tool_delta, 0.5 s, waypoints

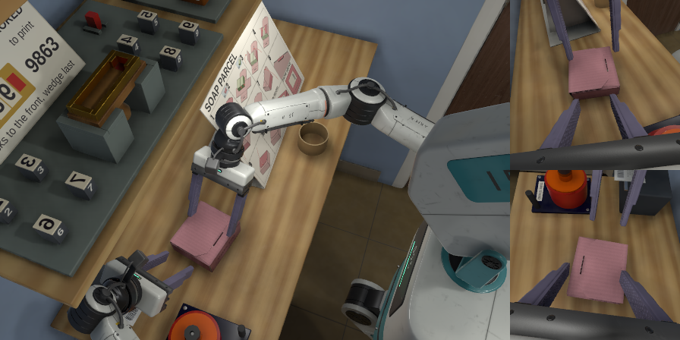R -106 900 447, -23 88 -41, -87 0 49, 95. L -181 908 342, 35 74 57, 85 0 -52, 56. Base. Camera 980, -1 84 55, 100 1 0

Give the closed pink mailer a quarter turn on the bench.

R518510510498508504533 L504501492 B500500500
